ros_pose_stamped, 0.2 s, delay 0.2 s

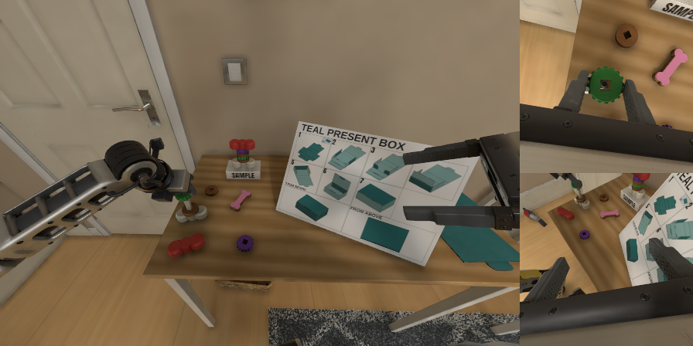R 267 -290 302, 59 58 -56, 75 -64 13, 110. L 512 129 120, 48 -11 -87, -23 -97 0, 48. Base. Camera 123 -17 483, 75 -16 -64, -20 -98 0
right_pose: {position: {x: 0.2669, y: -0.2895, z: 0.3015}, orientation: {x: -0.787, y: -0.399, z: -0.449, w: 0.142}}
right_gripper: {position: 0.1100}
left_pose: {position: {x: 0.5120, y: 0.1288, z: 0.1204}, orientation: {x: 0.960, y: -0.111, z: 0.255, w: 0.029}}
left_gripper: {position: 0.0478}
base: {forward: 0.0000, left: 0.0000, turn_left: 0.000}

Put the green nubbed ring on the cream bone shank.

left_pose: {position: {x: 0.5128, y: 0.1300, z: 0.0993}, orientation: {x: 0.960, y: -0.111, z: 0.255, w: 0.029}}
left_gripper: {position: 0.0378}
base: {forward: 0.0001, left: 0.0000, turn_left: 0.000}
